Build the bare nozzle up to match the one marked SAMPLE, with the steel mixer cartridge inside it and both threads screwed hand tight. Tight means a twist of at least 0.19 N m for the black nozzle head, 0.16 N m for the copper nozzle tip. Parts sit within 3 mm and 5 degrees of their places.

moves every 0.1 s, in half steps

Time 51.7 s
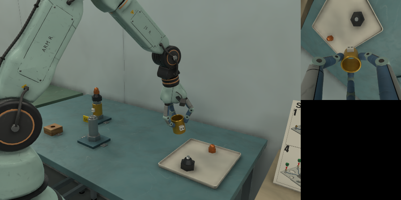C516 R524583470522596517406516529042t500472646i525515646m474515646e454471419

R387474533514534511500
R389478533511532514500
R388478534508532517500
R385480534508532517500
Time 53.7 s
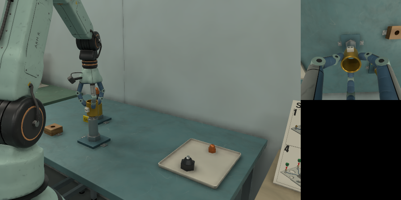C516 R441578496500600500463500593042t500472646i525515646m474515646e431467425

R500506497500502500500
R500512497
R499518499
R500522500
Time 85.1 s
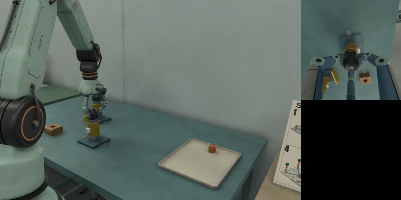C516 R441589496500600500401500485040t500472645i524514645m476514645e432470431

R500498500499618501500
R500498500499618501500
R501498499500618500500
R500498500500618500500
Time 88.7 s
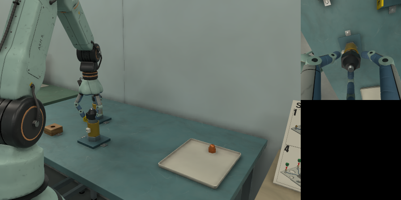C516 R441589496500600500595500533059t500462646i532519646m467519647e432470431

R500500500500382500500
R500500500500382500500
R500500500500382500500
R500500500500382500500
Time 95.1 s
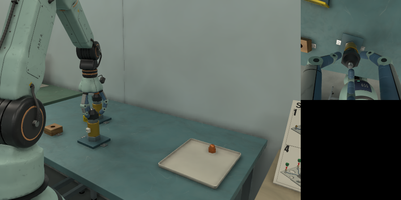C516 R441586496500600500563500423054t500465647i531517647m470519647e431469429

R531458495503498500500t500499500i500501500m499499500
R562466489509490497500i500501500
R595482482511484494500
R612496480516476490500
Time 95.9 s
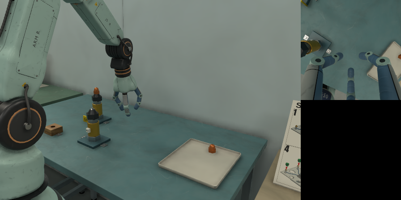C516 R482581488511597520589499455045t500470646i527516647m473516647e438466418

R616514478502450473500t500504500i496498500m504497500
R618516480496450476500t500505499i493496498m506496498
R618516480492450477500t500501500i498499500m502499500
R616518481487450479500t500506498i493496497m507496497
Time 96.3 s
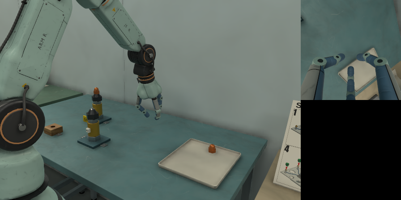C516 R508584483519596522598483491035t500474646i522513646m478512646e447469421

R619520481487448479500t500499501i501501501m499501501
R619524481486450480500
R615526480486452480500t500497501
R613528481483450483500
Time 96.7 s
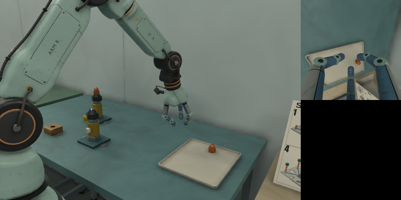C516 R533589478524595520591471530036t500474647i522513646m478513647e460476425

R612532483480450489500i501500500
R603536485480452494500
R593540487480456497500
R575540488483462500500
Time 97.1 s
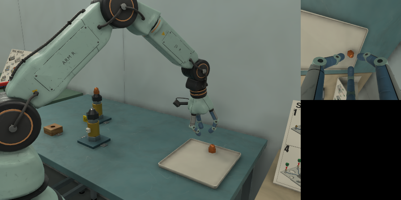C516 R554597474520597513574476563037t500473647i523513646m477513647e476489428

R554538492486470503500
R531534497490480504500
R516526499494488503500
R504514499
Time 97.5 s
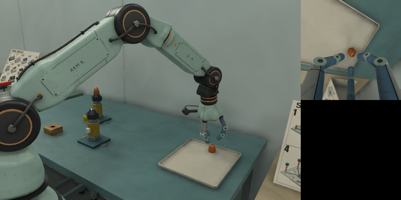C516 R560603473516598510565483574037t500473647i523513646m477513647e484499430

hold
R500500500500500500500
hold
hold
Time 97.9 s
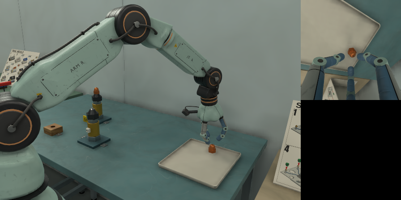C516 R560604473516598510565483574037t500473647i523513646m477513647e485500430

R503504503497496503500
R506510506494494508500
R510520510489490514500
R513528513486488517500
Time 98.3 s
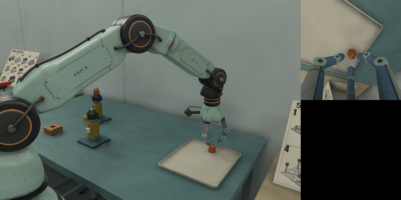C516 R562606474507600504561492579037t500473647i523513646m477513647e488506432

R510532510490490515500
R506534506494492511500
R503532503497494506500
R501530501499498501500t500505500i496498500m504498500
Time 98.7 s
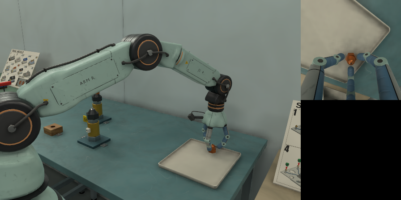C516 R563614476500600500558500582037t500473647i523513646m477513647e493518435

R501522501
R500514500t500505500i496498500m504497500
R500506500t500505500i496498500m504497500
R500502500t500504500i496498500m504498500
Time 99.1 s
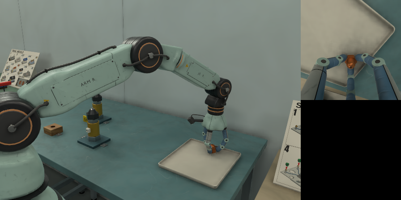C516 R563616476500600500558500582025t500480647i518511647m482510647e494520435

Rt500503499i496498498m505498498
Rt500509495i489493494m512493493
Rt500513493i484490490m517490489
Rm516490491
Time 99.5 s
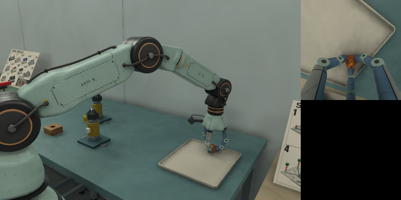C516 R563616476500600500558500582021t500481646i517509645m484509645e494520435

R500496500t500513494i483491491m516490491
R500486500
R499474499
R490454501501494496500
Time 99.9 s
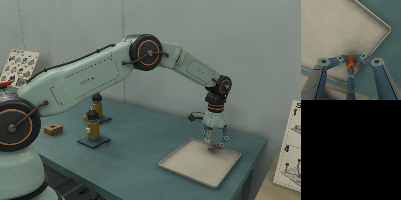C516 R563613476501600500557499582021t500481646i516509645m484509646e493518435

R475436503504488493500t500514493i483490490m518489490
R448424507509478486500t500517492i480489489m520488488
R421424511511466480500t500519490i478488486m522486485
R401430513512452475500i477487486m524486485
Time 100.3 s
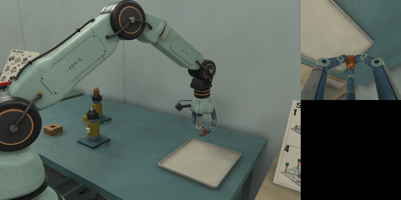C516 R550597478513599509538487591021t500482646i516509645m484509645e481497432

R390440513509442475500t500519490
R385450515503434477500
R382456515499428479500
R382462515494426483500
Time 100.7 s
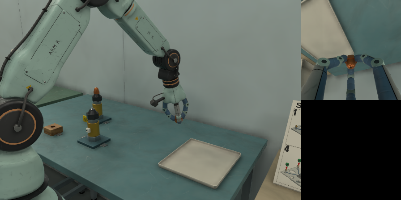C516 R525586482523595520486483598021t500482646i516509645m484509645e460476426

R384466516489426489500
R382470517485424490500
R380474517486424491500
R378476519487424493500
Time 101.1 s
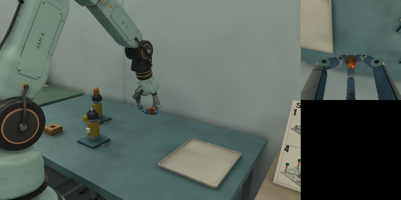C516 R500580486519595523434495575021t500482646i516509645m484509645e445468420

R380478517487424493500
R381482519487426493500m523485485
R380484520487424493500
R378486522484424496500
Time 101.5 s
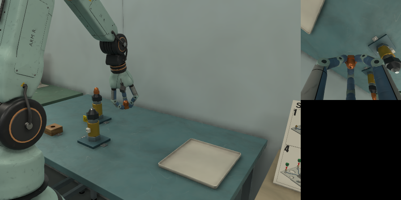C516 R473576491512597523404506528021t500482646i516509645m484509646e435464415

R380488520480426500500
R387494519477428503500
R395498519477434503500
R414502518477446503500
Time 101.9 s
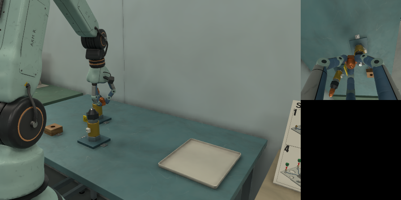C516 R450575494504599511403506476021t500482646i516509645m484509646e431464417

R433508515479458504500
R459512510483472506500
R476512504489484506500
R489508503494492503500
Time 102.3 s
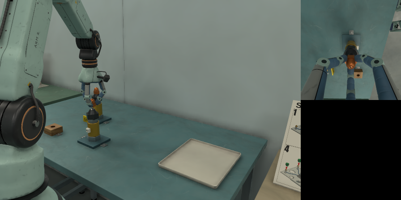C516 R441577496500600500409500458021t500482646i516509645m484509646e430466424

hold
R500500500
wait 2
R501502499
R501506499
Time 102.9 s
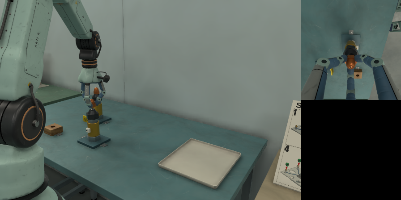C516 R441578496500600500410500457021t500482646i516509645m484509646e431467425

R500508500
R500510500
R500512500
R500510500
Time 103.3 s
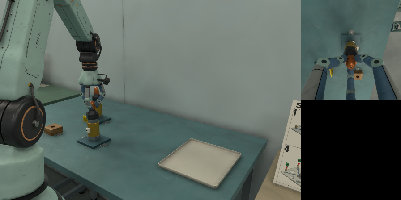C516 R441580496500600500410500457020t500482645i516510645m484509646e431467426

R500506500
R500500500
hold
hold
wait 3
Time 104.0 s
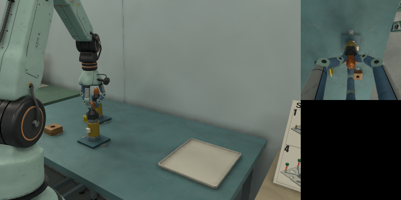C516 R441580496500600500410500457020t500482645i516509645m484509646e431467426

R500500500500520500500
R501500499500560500500
R501502499500592500500
R500502500499604501500
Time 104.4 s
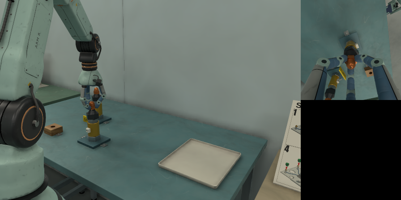C516 R441580496500600500400500505020t500482645i516509645m484509646e431467426

R500502500499604501500
R500502500500604500500
R500502500500604500500
R500502500499604501500
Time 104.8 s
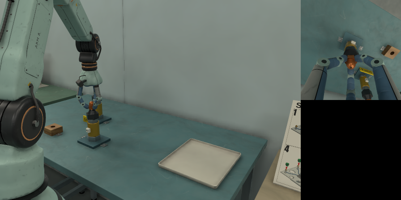C516 R441580496500600500433500574021t500482645i516509645m484509646e431467426

R500502500499606501500
R501502499500604500500
R501500499500604500500
R500502500500604500500
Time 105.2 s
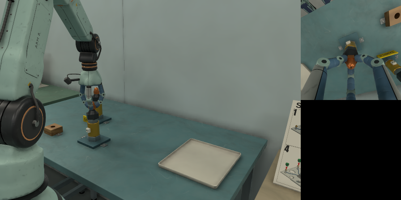C516 R441580496500600500505500600021t500482645i516509645m484509646e431467426

R500502500499604501500
R501500499499604501500
R501502499500604500500
R500502500500604500500
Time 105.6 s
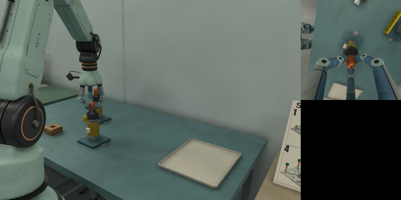C516 R441580496500600500574500568020t500482645i516509645m484509646e431467426

R500500500500604500500
R501502499500604500500
R501502499500604500500m522484485
R501500499500604500500
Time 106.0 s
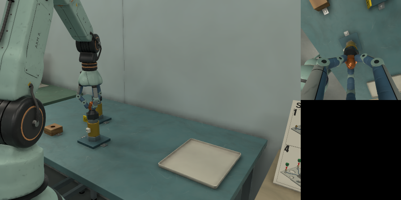C516 R441580496500600500600500496020t500482646i516509645m484509645e431467426

R500500500500604500500
R500502500499606501500
R501502499499604501500
R501500499499604499500
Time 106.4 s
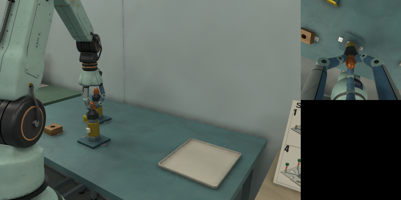C516 R441580496499600500568500427020t500481646i516509645m484508646e431467426

R500500500499604499500
R500500500500604500500
R501500499500584500500
R500500500500544500500
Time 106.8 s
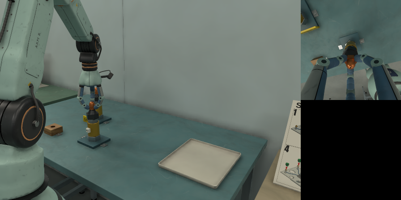C516 R441580496500600500509500400020t500481646i516509645m484508646e431467426

Rt500520489i479487486
hold
R500500500500500500500
hold
Rt500511495i488492494m513491493
Rt500501500i499499500m501499500
Rt500498500i502501500m498501500
R500502500t500496500i503502500m497502500
Rt500494500i505503500m495503500
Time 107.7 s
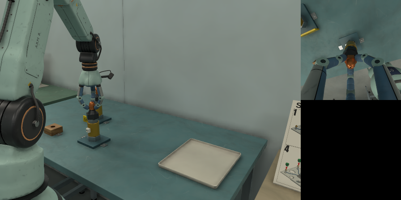C516 R441580496500600500507500400026t500479646i518510646m481510646e431467426

Rt500494500i506503500m495504500
hold
Ri502501500
R500500500500478500500i501501501
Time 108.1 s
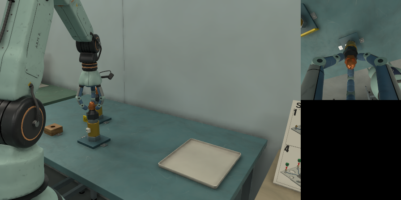C516 R441580496500600500507500400038t500473646i523513646m477513646e431467426

R500500500500432500500
R500500500500398500500
R500500500500386500500
R500500500500384500500
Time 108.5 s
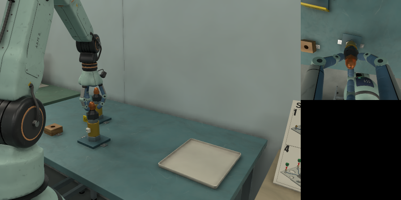C516 R441580496500600499566500425038t500473646i524514647m476514646e431467426

R500500500500382500500
R500500500501384501500
R500500500501384501500
R500500500501384499500
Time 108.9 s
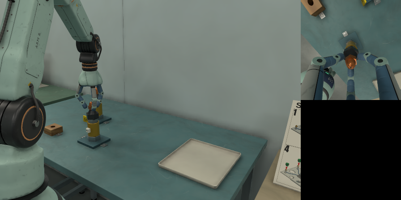C516 R441580496500600500600500503038t500473646i524514647m476514646e431467426

R500500500501384499500
R500500500500384500500
R500500500500384500500
R500500500500382500500
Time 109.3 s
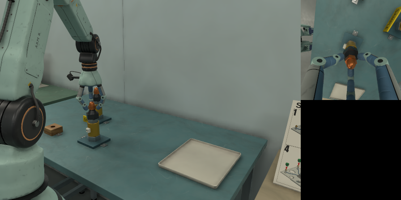C516 R441580496500600500562500579038t500473646i524514647m476514646e431467426

R500500500500384500500
R500500500500384500500
R500500500500384500500
R500500500500384500500
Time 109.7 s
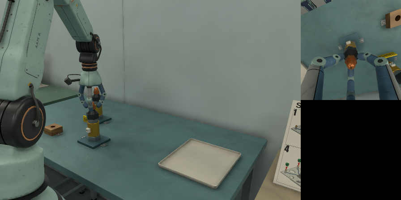C516 R441580496500600500480500598038t500473646i524514647m476514646e431467426

R500500500500382500500
R500500500501382499500
R500500500501384499500
R500500500500384500500
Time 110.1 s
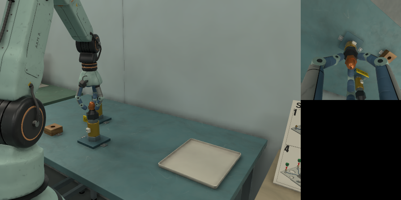C516 R441580496500600500412500547038t500473646i524514647m476514646e431467426

R500500500500384500500
R500500500501384499500t500509501i496497500m508495501
R500500500501382499500t500510501
R500500500500406500500t500505500i495497500m504498500
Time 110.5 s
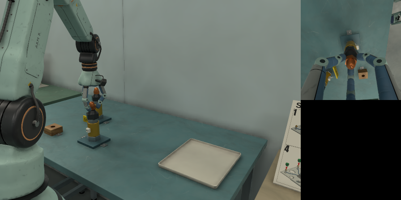C516 R441580496500600500407500462029t500479647i521512647m481511647e431467426

R500500500500450500500i495498500m504498500
Ri495498500m502500499
Rt500508498i493496497m510495496
Rt500514494i487492492m516491491
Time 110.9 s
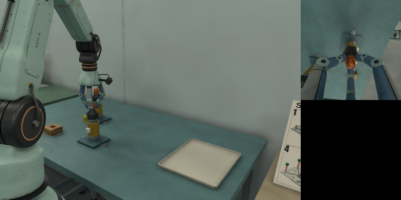C516 R441580496500600500418500443024t500480647i517510647m483510647e431467426

R500500500500522500500t500516493i483491490m520489489
R500500500500568500500t500514493i485492491m518490490
R501498499500604500500t500513494i486492492m516490491
R501498499499616501500i485492491m517489490
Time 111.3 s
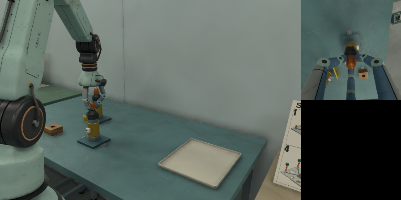C516 R441580496500600500401500484021t500482646i517509646m484510647e431467426

R500500500499616501500t500515493i483491490m519488489
R500500500500616500500t500517492i481490489m521487487
R499498499500616500500
R500498500499616501500
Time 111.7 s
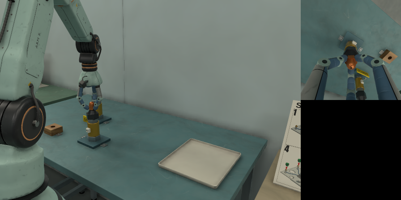C516 R441580496500600500424500565021t500482646i517509646m484510646e431467426

R500498500499616501500t500516492m520487487
R500498500500618500500
R500498500500616500500
R500498500500616500500
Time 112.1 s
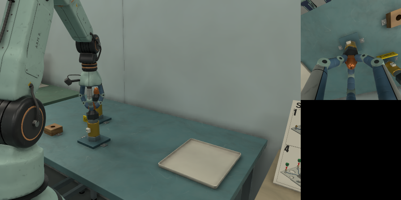C516 R441581496500600500502500600021t500482646i517509646m484510646e431467426

R500498500500616500500
R500498500500618500500
R500498500501618501500
R500498500501616501500i480491489m519487488
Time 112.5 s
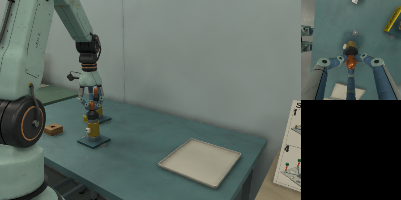C516 R441581496500600500578500563021t500482646i517509646m484510646e431467426

R501498501500616500500
R501498501500614500500
R500498500500616500500
R501498499500618500500
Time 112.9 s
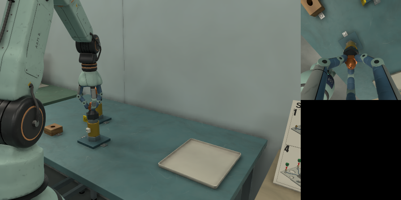C516 R441581496500600500598500481021t500482646i517510646m484509646e431468426

R503498500500616500500
R501498499500616500500
R501498499500616500500t500509496i489495495m511493494
R501498499500618500500t500501500i499499500m501499500
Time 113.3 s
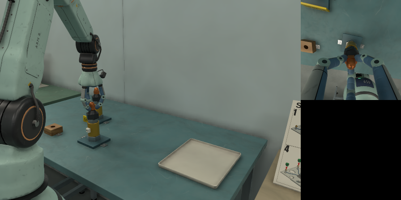C516 R441581496500600500549500413021t500482646i517510646m484509646e431468426

R501498499500596500500t500498500i502501500m499501500
R501500499500548500500t500496500i503502500m497502500
R500500500500514500500t500493499i506504499m494504499
Rt500493499i505504500m493503499
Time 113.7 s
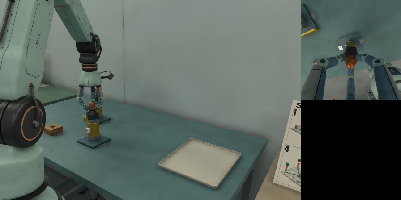C516 R441581496500600500506500400030t500477646i520511646m481512647e431467426

Rt500496500i504502501m495502500
R500500500500478500500
R500500500500432500500m500500501
R500500500500396500500
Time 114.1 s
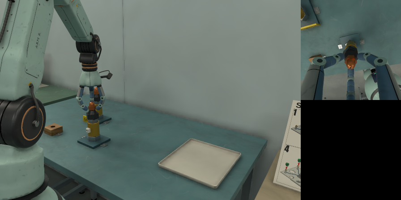C516 R441580496500600500529500404039t500473646i524513647m476514647e431467426

R500500500500384500500
R500500500500384500500
R500500500501382499500
R500500500501382499500
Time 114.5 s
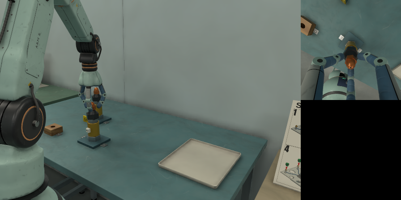C516 R441580496500600500592500461038t500473646i524513647m476514647e431467426

R500500500500382500500
R500500500500382500500
R500500500500382500500
R500500500500384500500
